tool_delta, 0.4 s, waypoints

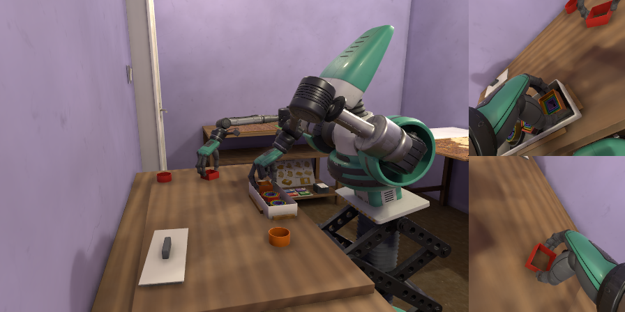R -120 408 1359, -1 100 0, -70 -1 -71, 54, tips 15 12 124, 23 81 126, 6 81 125, -10 40 61, -21 39 55. L 97 392 1135, 0 100 -2, 99 0 17, 46, tips 15 -14 124, 24 -75 125, 6 -75 125, -10 -43 56, -22 -41 51. Base. Camera 1282, -1 24 97, 100 3 0

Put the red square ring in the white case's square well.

R500500488500500500485t500512499i499494500m500493499r500501496l500501497 L499500501500500500486t500499500r500500500l501501500 B500500500
